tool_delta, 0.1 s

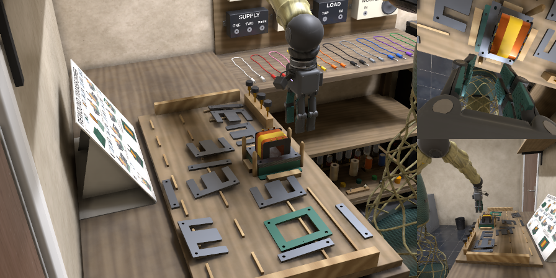R 207 574 1054, 0 100 0, -28 0 96, 47. Camera 728, -3 51 86, 100 5 0

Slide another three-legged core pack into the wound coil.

R513540491500495500503
